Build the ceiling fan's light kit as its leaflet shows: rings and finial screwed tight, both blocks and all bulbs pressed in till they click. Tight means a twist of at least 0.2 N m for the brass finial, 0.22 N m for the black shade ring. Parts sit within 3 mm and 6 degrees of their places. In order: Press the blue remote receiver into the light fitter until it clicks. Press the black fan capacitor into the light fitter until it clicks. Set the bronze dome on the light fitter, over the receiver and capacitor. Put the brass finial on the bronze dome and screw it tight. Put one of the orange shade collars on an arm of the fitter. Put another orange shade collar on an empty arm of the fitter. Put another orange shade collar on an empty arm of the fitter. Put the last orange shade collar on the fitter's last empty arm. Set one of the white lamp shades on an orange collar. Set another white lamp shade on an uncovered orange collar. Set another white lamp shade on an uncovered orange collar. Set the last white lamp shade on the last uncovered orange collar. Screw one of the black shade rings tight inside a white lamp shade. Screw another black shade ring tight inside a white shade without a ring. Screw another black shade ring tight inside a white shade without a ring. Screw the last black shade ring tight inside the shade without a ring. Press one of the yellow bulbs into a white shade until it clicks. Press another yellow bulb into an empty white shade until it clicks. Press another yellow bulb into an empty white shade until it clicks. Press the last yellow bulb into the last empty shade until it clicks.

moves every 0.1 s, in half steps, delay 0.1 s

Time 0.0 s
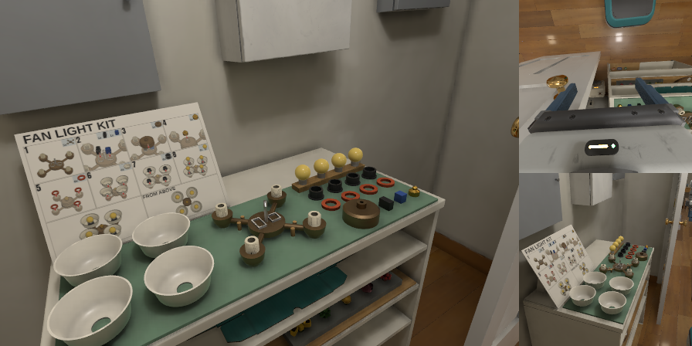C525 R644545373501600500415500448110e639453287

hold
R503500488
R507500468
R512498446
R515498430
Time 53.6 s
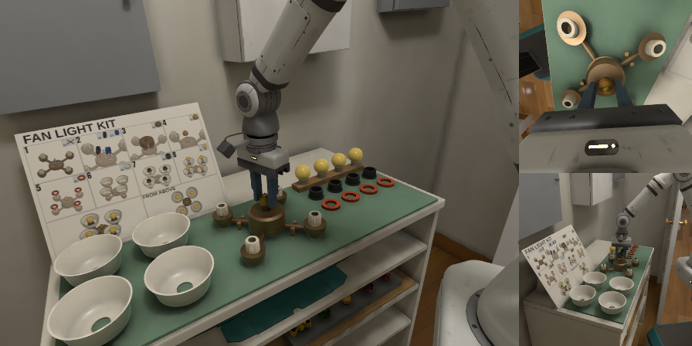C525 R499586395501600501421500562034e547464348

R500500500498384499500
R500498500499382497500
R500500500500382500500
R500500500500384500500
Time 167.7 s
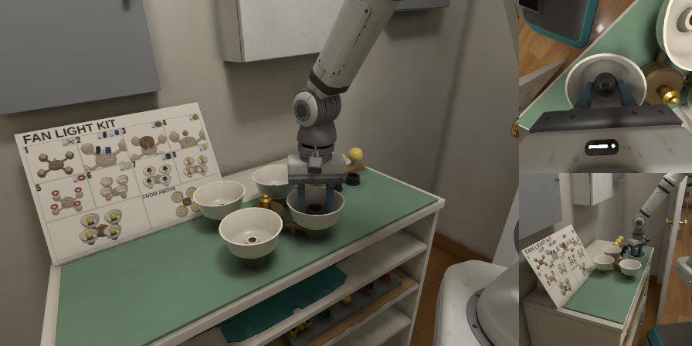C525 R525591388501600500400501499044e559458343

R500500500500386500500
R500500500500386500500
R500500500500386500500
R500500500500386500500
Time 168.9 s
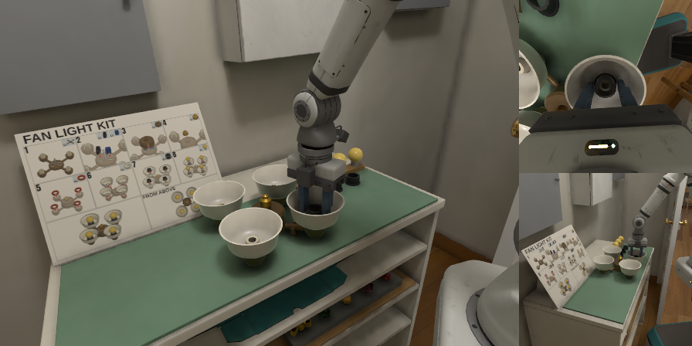C525 R525591388501600500576500435044e559458343

hold
hold
R500500500500502500460
R500500500500500500460
R500500500500500500460
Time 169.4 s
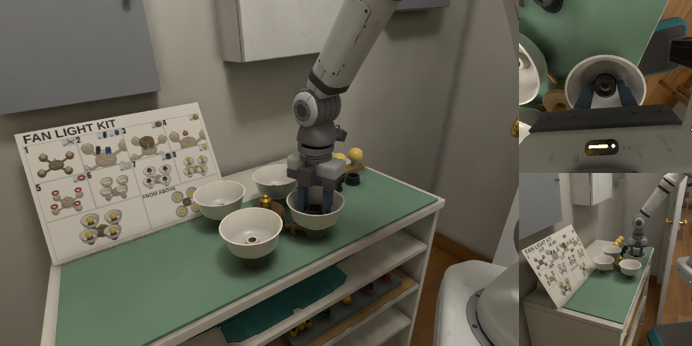C525 R525591388501600500577500436044e559458343

R500500500500500500463
hold
hold
R500500500500526500500
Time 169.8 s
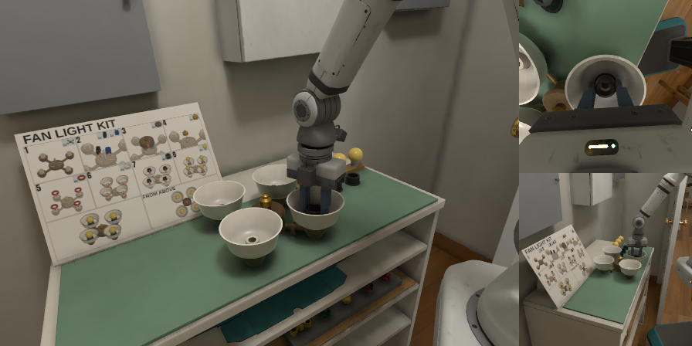C525 R525591388501600500577500436035e559458343

R500500500500572500500
R500500500500604500500
R500500500500612500500
R500500500500614500500
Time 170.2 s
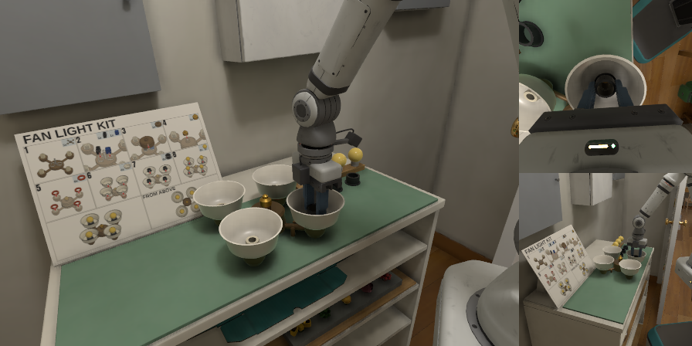C525 R525591388501600500532500405035e559458343

R500500500500614500500
R500500500500614500500
R500500500500616500500
R500500500500616500500
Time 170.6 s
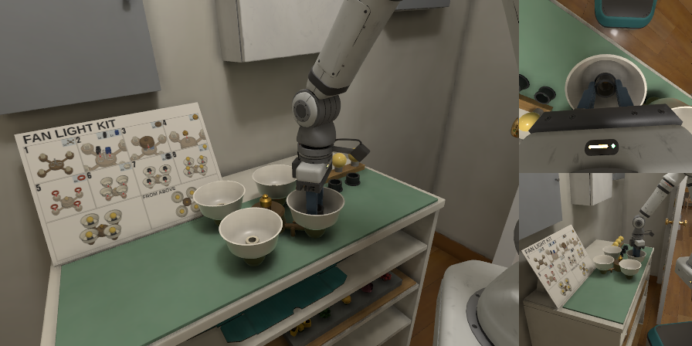C525 R525591388501600500449500414035e559458343

R500500500500614500500
R500500500500614500500
R500500500500614500500
R500500500500614500500
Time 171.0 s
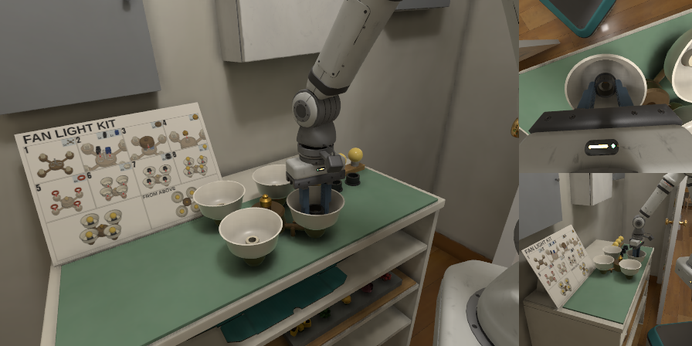C525 R525591388501600500402501482035e559458344

R500500500500616500500
R500500500500616500500
R500500500500614500500
R500500500500614500500
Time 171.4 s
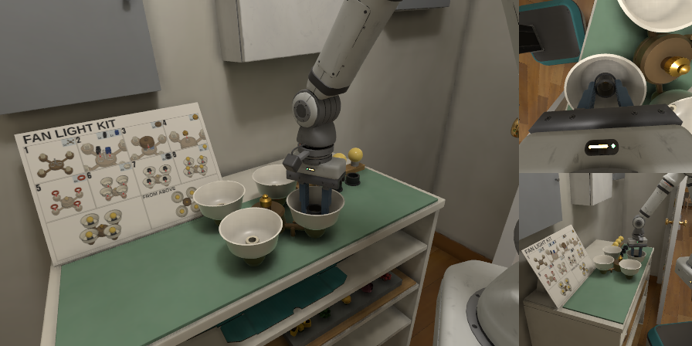C525 R525591388501600500422501563035e559458344

R500500500500616500500
R500500500500616500500
R500500500500614500500
R500500500500614500500
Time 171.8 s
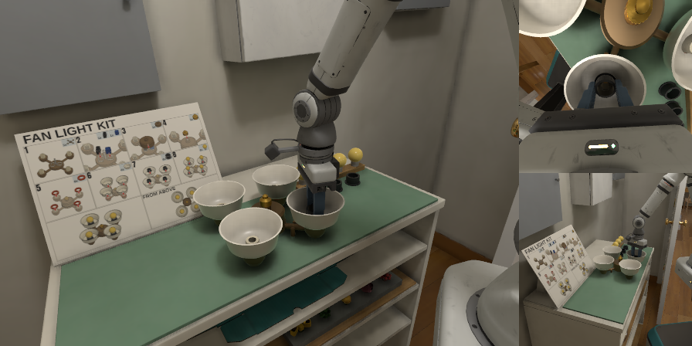C525 R525591388500600500497500600035e559458344

R500500500500614500500
R500500500500590500500
R500500500500544500500
hold
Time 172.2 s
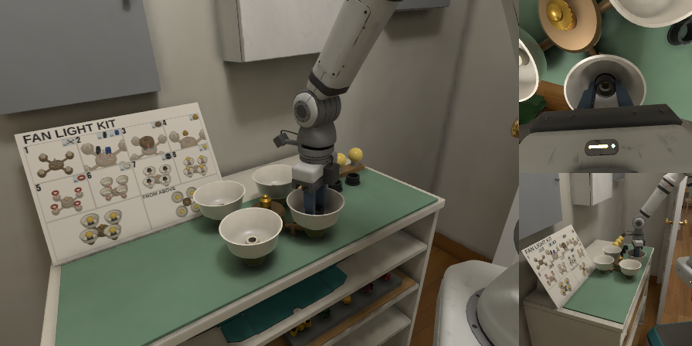C525 R525591388500600500563500578035e559458344

hold
R500498500500500500510
R500498500500500500509
hold
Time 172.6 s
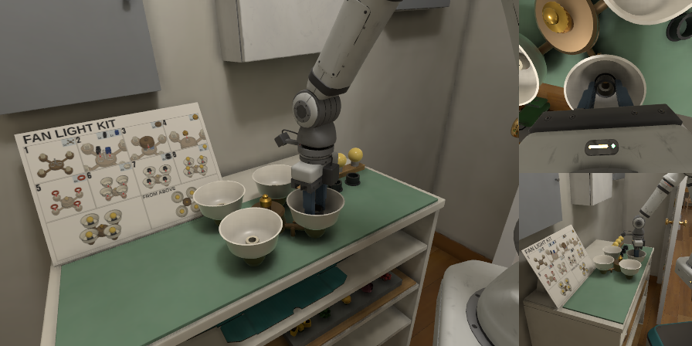C525 R525591388500600500564500577039e559458344

hold
R500500500500492500500
R500500500500452500500
R502500501500410500500
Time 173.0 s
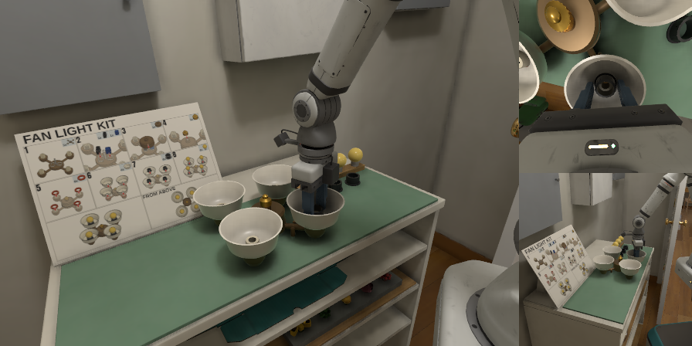C525 R525591388500600500559500581044e559458343

R502500501500390500500
R500500500500386500500
R500500500500386500500
R500500500500386500500
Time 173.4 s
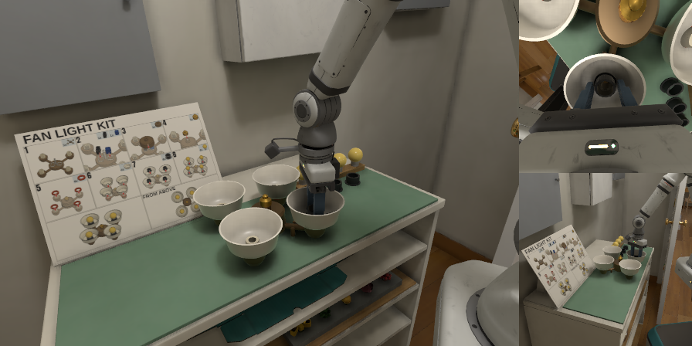C525 R525591388500600500481500598044e559458344

R500500500500386500500
R501500498500384500500
R500500500500384500500
R500500500500386500500
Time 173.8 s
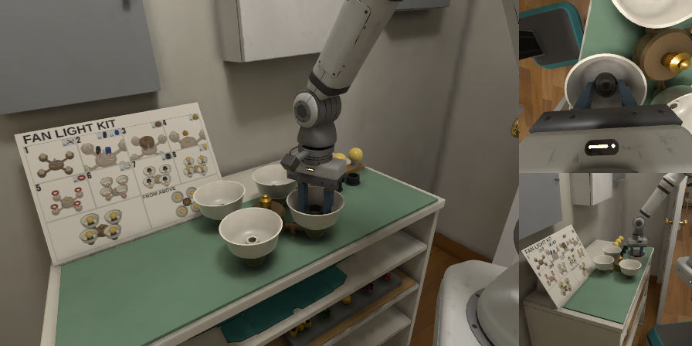C525 R525591388500600500413500550044e559458344

R500500500500386500500
R500500500500386500500
R500498500500386500500
R500498500500386500500
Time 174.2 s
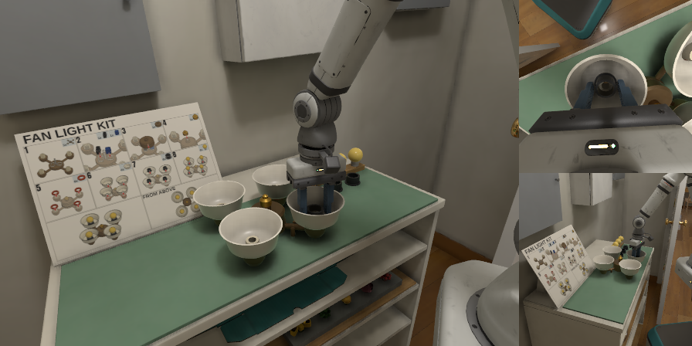C525 R525591388500600500405500468044e559458344

R500500500501386498500
R500500500501384498500
R500500500500384500500
R500500500500386500500
